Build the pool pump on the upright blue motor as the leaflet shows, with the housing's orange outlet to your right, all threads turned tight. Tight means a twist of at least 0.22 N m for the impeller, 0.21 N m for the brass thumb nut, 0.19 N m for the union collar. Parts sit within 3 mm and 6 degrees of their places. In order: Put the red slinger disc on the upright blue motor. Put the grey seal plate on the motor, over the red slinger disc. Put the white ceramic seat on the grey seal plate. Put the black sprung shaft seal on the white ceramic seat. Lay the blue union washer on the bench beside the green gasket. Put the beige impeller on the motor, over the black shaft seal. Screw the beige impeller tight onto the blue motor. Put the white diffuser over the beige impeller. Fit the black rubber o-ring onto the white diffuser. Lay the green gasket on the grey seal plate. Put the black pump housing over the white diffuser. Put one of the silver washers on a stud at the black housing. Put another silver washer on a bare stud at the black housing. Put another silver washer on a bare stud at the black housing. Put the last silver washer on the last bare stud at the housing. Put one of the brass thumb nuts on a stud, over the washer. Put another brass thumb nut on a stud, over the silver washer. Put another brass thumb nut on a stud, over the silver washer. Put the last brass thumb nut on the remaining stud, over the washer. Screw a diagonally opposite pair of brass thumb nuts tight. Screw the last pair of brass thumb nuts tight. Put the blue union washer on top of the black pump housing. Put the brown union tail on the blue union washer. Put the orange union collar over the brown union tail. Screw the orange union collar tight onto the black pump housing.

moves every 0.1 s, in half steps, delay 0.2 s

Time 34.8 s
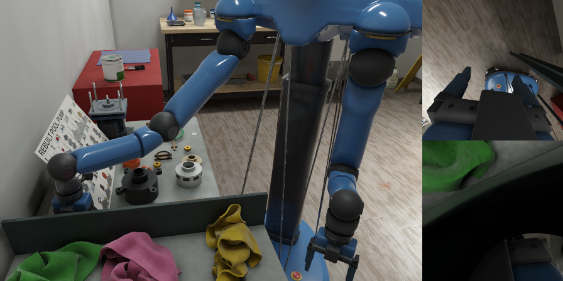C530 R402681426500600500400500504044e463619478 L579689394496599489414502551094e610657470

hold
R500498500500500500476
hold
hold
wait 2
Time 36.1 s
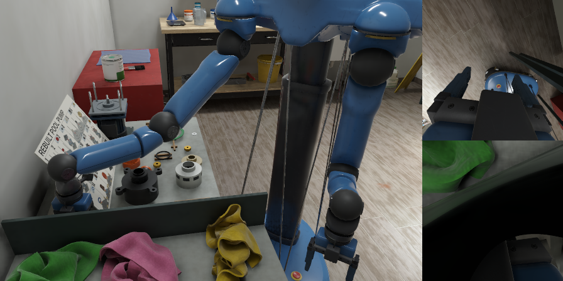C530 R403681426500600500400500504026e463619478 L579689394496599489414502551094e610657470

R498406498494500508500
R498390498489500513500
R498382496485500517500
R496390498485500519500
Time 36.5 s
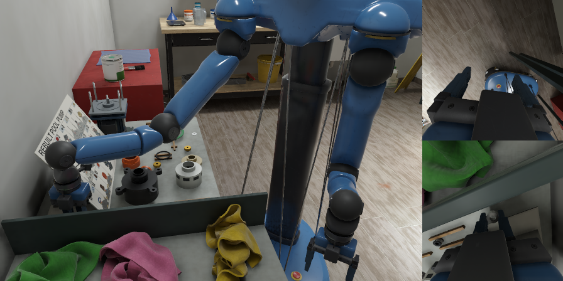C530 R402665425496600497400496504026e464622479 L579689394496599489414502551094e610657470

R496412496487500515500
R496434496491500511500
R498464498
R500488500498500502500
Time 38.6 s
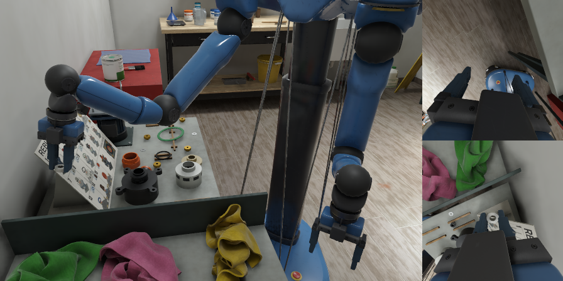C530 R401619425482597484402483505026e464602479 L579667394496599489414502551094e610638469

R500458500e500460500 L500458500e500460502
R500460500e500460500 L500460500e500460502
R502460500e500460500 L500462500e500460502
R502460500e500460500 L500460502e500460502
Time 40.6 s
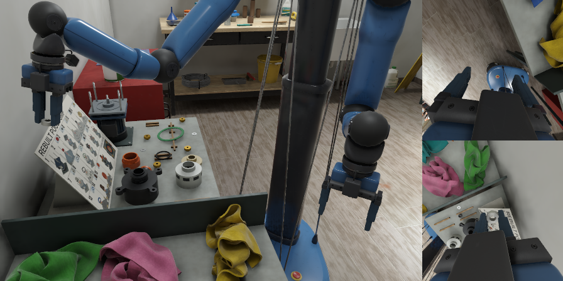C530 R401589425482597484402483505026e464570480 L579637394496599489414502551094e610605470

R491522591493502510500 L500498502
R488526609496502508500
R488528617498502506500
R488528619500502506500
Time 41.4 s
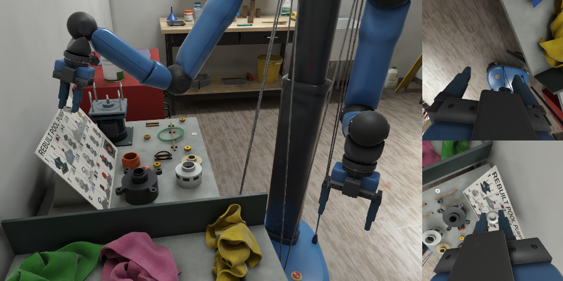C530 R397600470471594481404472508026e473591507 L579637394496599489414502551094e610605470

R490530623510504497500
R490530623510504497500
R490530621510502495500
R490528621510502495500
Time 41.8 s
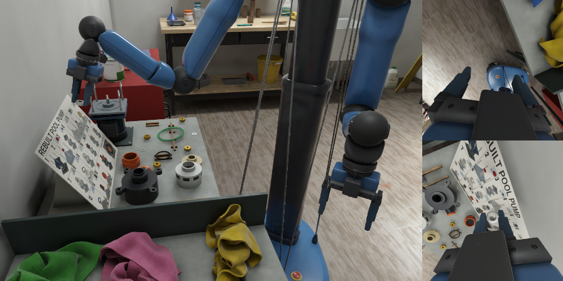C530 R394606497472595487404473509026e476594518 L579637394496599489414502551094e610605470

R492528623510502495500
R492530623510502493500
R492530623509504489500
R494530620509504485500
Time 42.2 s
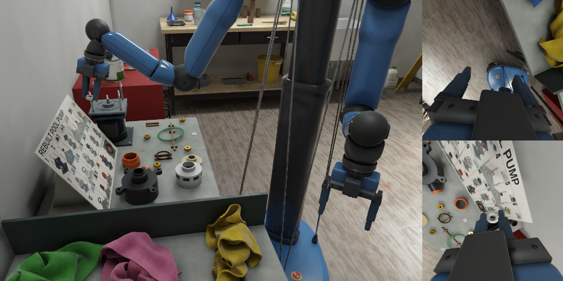C530 R392613524476597494403477508026e476595527 L579637394496599489414502551094e610605470

R494530620507502482500
R494530618505500480500
R496528614503500478500
R497528602503502480500
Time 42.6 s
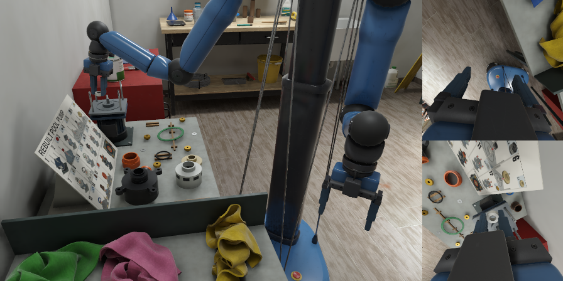C530 R391620551490599499401490508026e470591537 L579637394496599489414502551094e610605470

R498524574501502488500
R498522542502500494500
R499514520
R498506508
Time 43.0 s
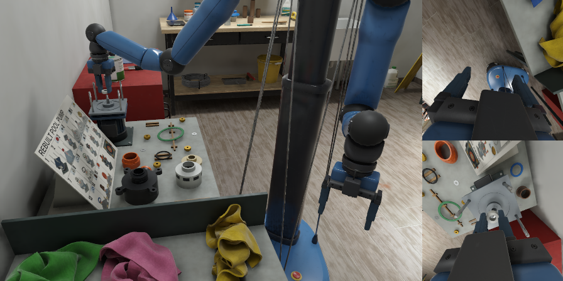C530 R390626568501600499400501509026e464585544 L579636395496599489414502551094e610605470

R500502504
R500502504
hold
R500500502
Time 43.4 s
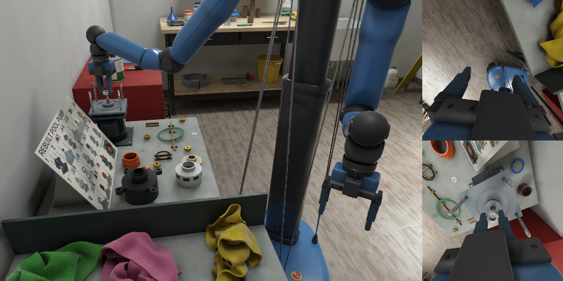C530 R390627569501600500400501509026e464585545 L579637394496599489414502551094e610605470

hold
hold
hold
hold
hold
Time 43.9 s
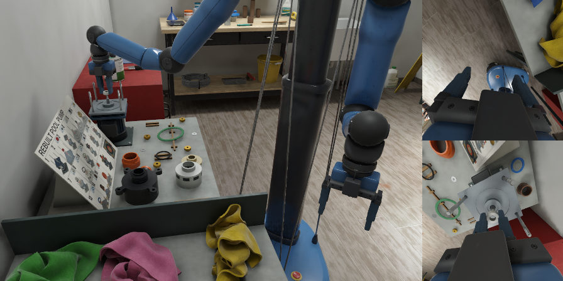C530 R390628569501600500400501509026e464585545 L579637394496599489414502551094e610605470

R500514500
R500526500
R500528500
R500524500
R500516500
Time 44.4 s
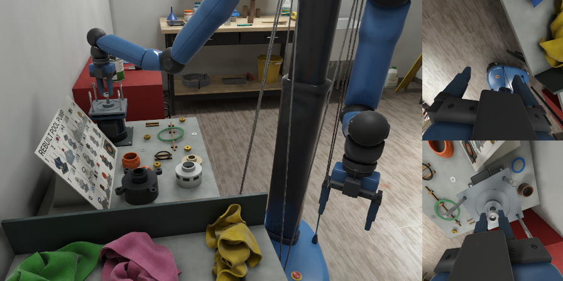C530 R390631569501600500400501509026e465585545 L579637394496599489414502551094e610605470

hold
hold
hold
R500508500
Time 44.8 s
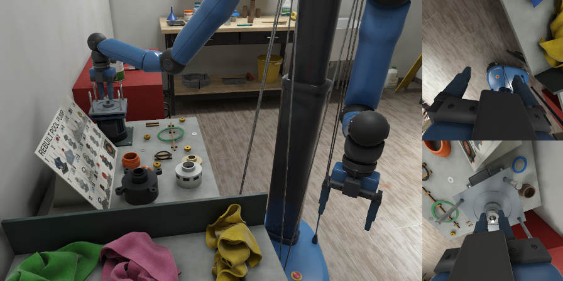C530 R390634569501600500400501509026e465586545 L579637394496599489414502551094e610605470

R500518500
R500520500
R500516500
hold
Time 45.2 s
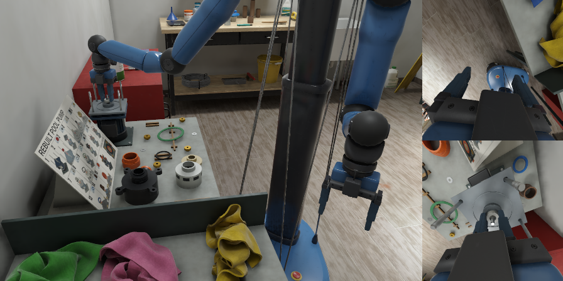C530 R390637569501600500400501509026e465586545 L579637394496599489414502551094e610605470

R500502500
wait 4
R500502500
hold
hold
R500502500500500500516
hold
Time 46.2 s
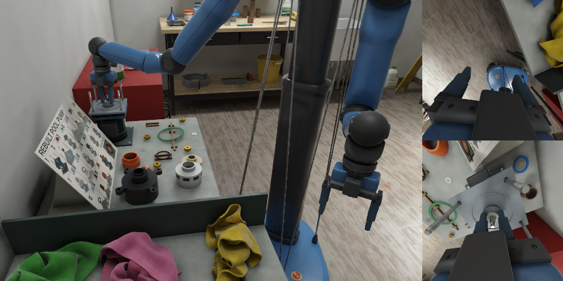C530 R390638569500600500400500509026e465586545 L579637394496599489414502551094e610605470

hold
hold
hold
hold
R502490492
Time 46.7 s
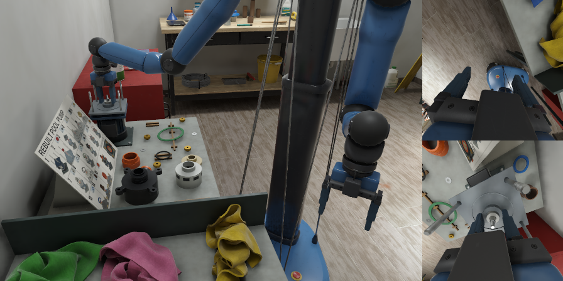C530 R390638569501600500400501509042e465586544 L579637394496599489414502551094e610605470

R507474476
R513472447500498500500
R520488415500496500500
R524506393500494500500
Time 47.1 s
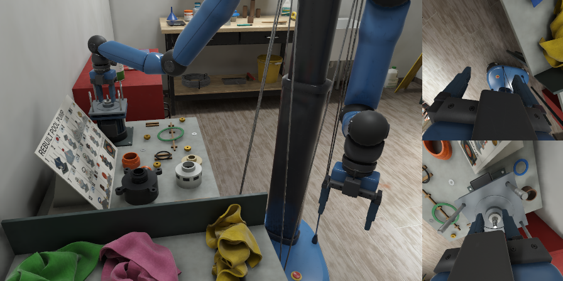C530 R391634564500600500400500508042e467588542 L579636395496599489414502551094e610605470

R526514386500494500500
R526520386500494500500
R526522386500494500500
R530524386498494500500
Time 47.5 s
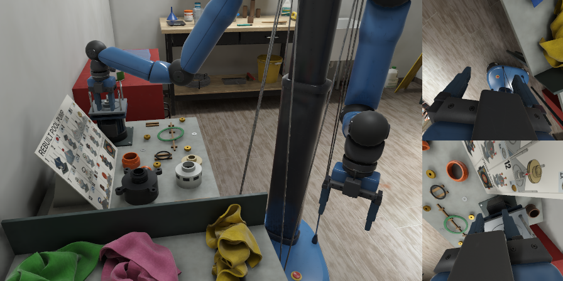C530 R397637539500600501400500504042e475594531 L579637394496599489414502551094e610605470

R534524388498494500500
R538522390500494498500
R542522392500494498500
R549524393498492500500
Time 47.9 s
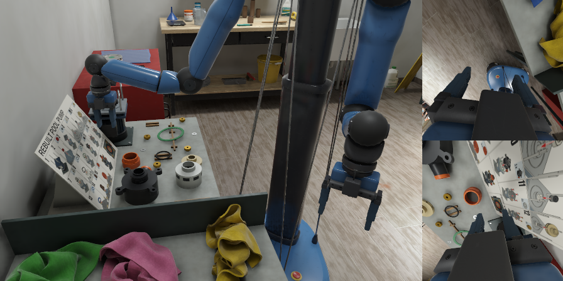C530 R404642514500600501400500499042e483598523 L579636394496599489414502551094e610605470

R555524395498492500500
R559522399498494500500
R563520403498494500500
R567516404500494500500
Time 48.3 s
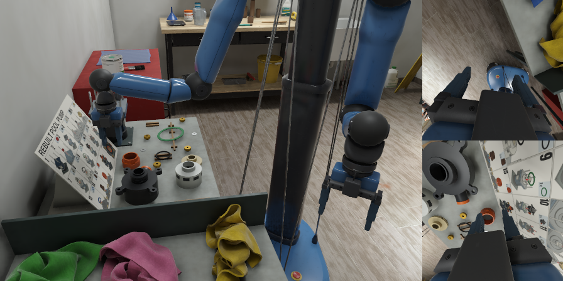C530 R416648491500600501400500494042e491600517 L579637394496599489414502551094e610605470

R573514406500494498500
R575514408498494498500
R575520410498494500500
R574528412498494500500
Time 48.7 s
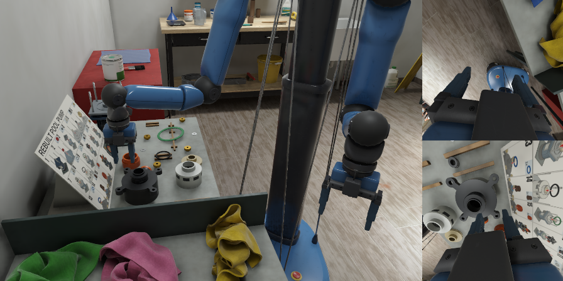C530 R432651470500600501401501489042e498602513 L579637394496599489414502551094e610605470

R574540416498494500500
R566554426500494498500
R553568439500494498500
R536572458498496500500
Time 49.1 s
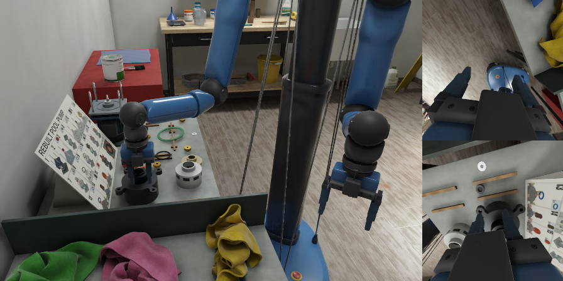C530 R448660452500600501401500485042e503602510 L579637394496599489414502551094e610605470

R519564477
R506544492
R500518498
hold
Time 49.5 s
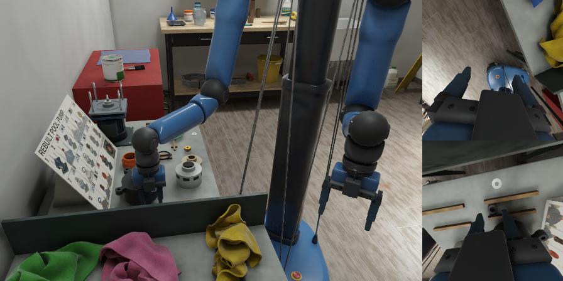C530 R454674445500600500401500483042e503602507 L579637394496599489414502551094e610605470

R500500502
hold
R500500500
hold
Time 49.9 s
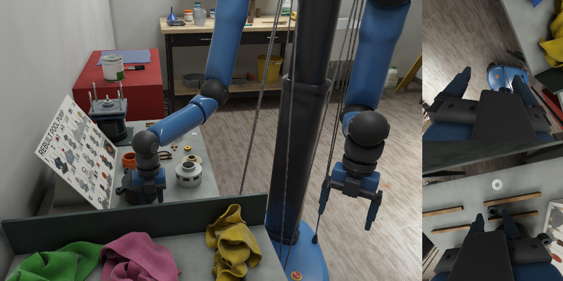C530 R454674445500600500401500483042e503602507 L579637394496599489414502551094e610605470

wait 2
R500516500
R500532502
R500534502
R498528500
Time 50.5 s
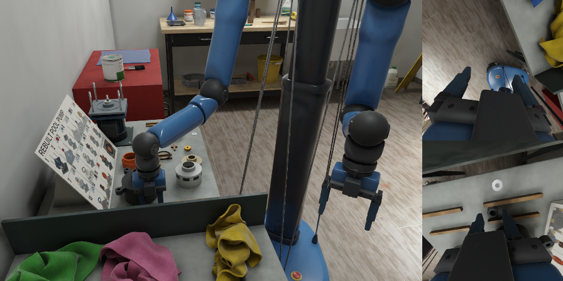C530 R454678446500600500401500483042e502601506 L579637394496599489414502551094e610605470

R500516500
hold
hold
hold
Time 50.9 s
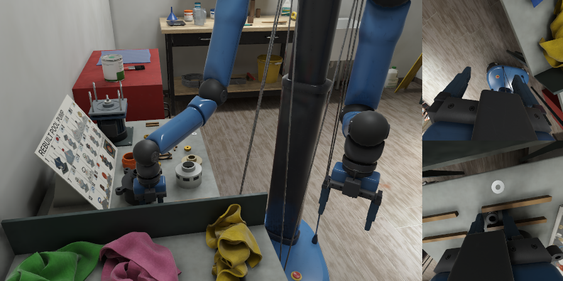C530 R454682446500600500401500483042e502601506 L579637394496599489414502551094e610605470

hold
R500500500500500500476
hold
hold
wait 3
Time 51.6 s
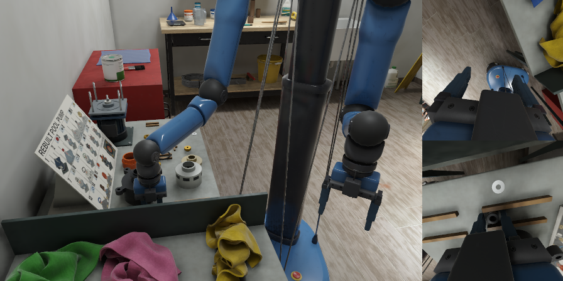C530 R454682446500600500401500483024e502601506 L579637394496599489414502551094e610605470

hold
R500498500500500500493
R500498500500500500504
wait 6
R500470500
R498438502
R498414504
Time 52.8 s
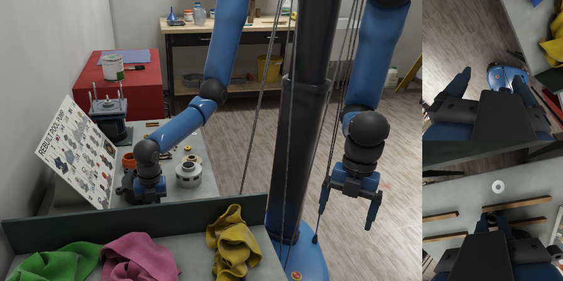C530 R454681446500600500401500483023e502601506 L579637394496599489414502551094e610605470

R493400510
R472406534
R449426561
R434452578
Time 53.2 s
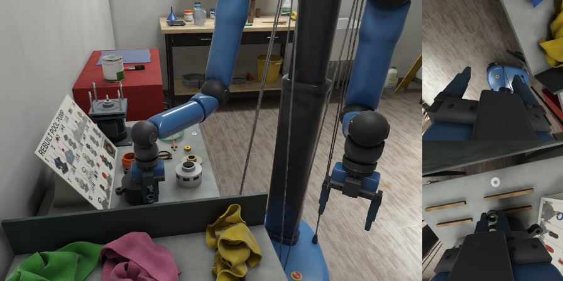C530 R452661447500600500401500483023e503602509 L579637394496599489414502551094e610605470

R426468586
R423474590
R423474590
R427474592
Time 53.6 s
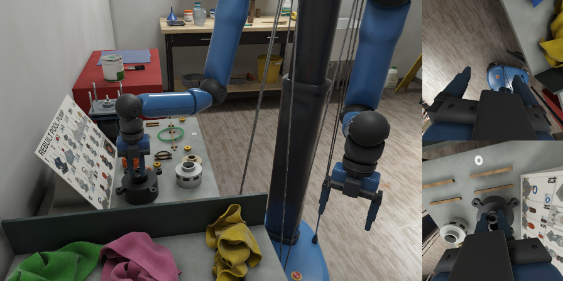C530 R437651464500600499401500483023e499602513 L579637394496599489414502551094e610605470

R427474592
R431474594
R435474598
R439474601
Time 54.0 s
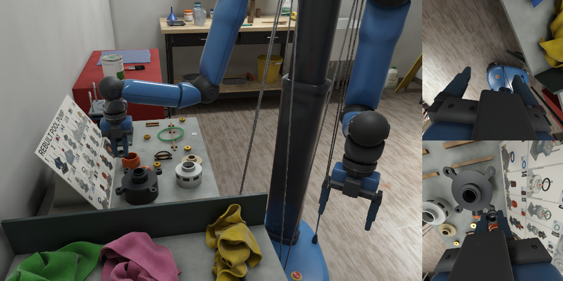C530 R421645484500600499401500483023e492601516 L579637394496599489414502551094e610605470

R445474603
R451474605
R453472607
R460472610
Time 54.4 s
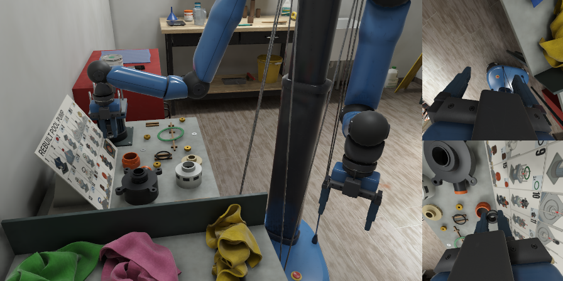C530 R408640507500600499401500483023e484598522 L579637394496599489414502551094e610605470

R464474612
R470474612
R472474612
R474474612
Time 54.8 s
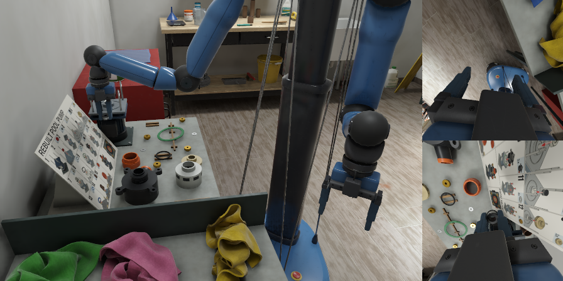C530 R399634531500600499401500483023e475594530 L579637394496599489414502551094e610605470

R476474611
R477476605
R479480595
R483492567
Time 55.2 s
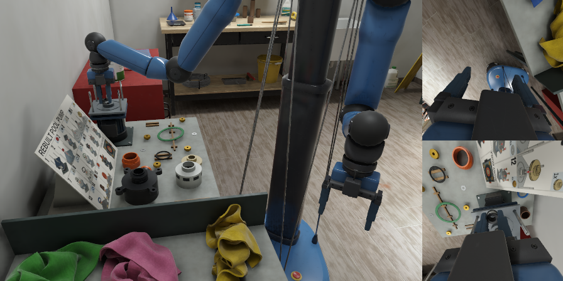C530 R393628556500600499401500483023e468589540 L579637394496599489414502551094e610605470

R490504539
R497506518
R498502508
R498502506
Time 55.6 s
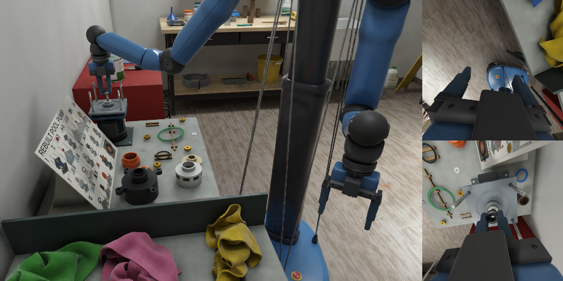C530 R390628569500600500401500483023e464585545 L579636394496599489414502551094e610605470

hold
R500500504
R500500502
hold
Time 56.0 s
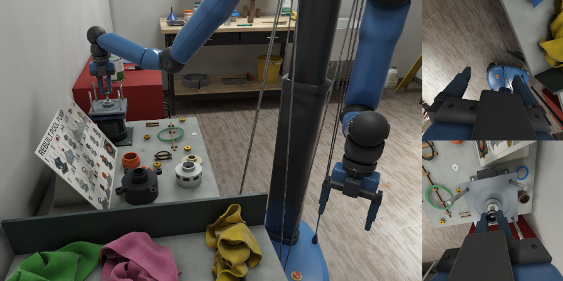C530 R390628570500600500401500483023e464585545 L579637394496599489414502551094e610605470

hold
hold
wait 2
R500498502510500501500
R500498502518500503500
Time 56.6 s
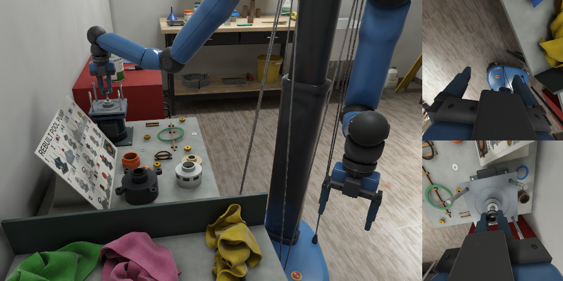C530 R390628570500600500401500483023e464585545 L579637394496599489414502551094e610605470

R500498500514500501500
hold
hold
R500500500
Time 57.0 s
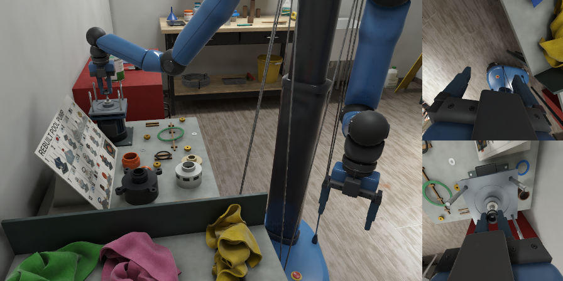C530 R390628570499600509401501483023e465586543 L579637394496599489414502551094e610605470

hold
hold
hold
R500512500
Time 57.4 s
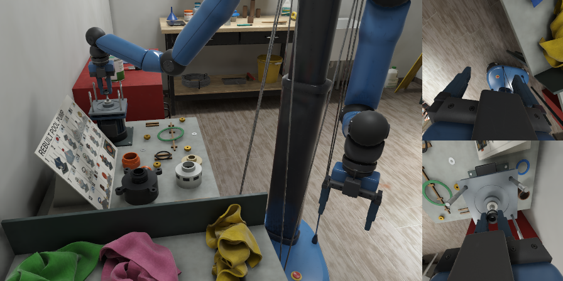C530 R390628570499600509401501483023e465586543 L579636394496599489414502551094e610605470

R500526500
R500528500
R500522502
R502514500
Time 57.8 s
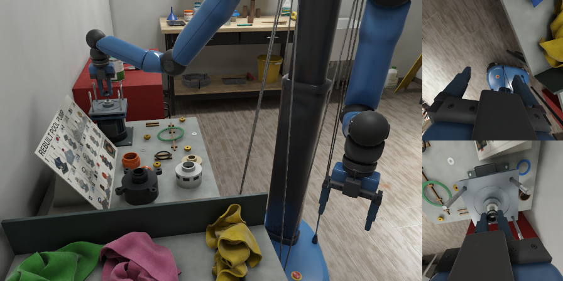C530 R390632570499600509401501483023e466587543 L579637394496599489414502551094e610605470

R502504500
hold
hold
R500504500
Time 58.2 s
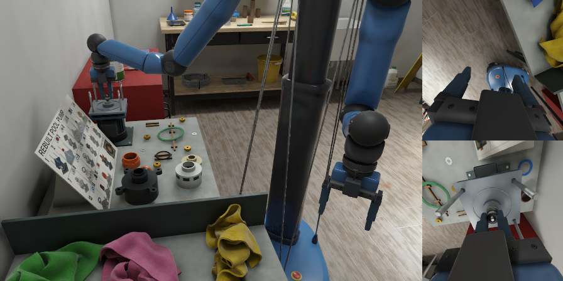C530 R390634570499600509401500483023e466587543 L579637394496599489414502551094e610605470

R500508500
R500510500
R500514500
R500516500
R500518500
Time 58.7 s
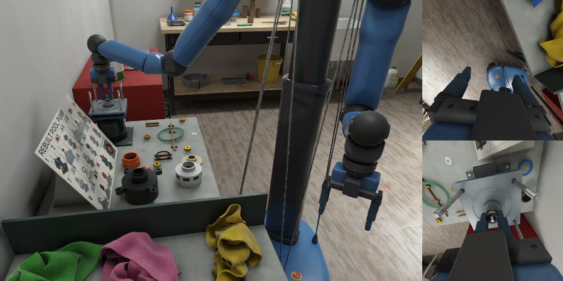C530 R390635570499600509401500483023e466587543 L579637394496599489414502551094e610605470

R500518500
R500516500
hold
R500516500500500500500
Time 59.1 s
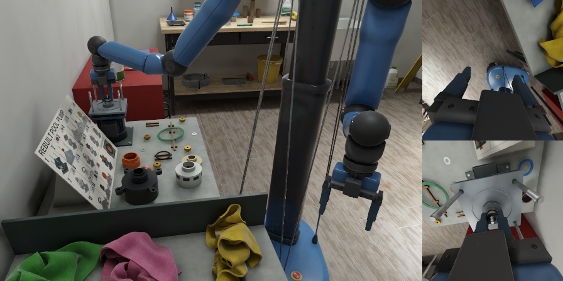C530 R390636570499600509401500483023e466587543 L579637394496599489414502551094e610605470

hold
hold
R496502500
hold
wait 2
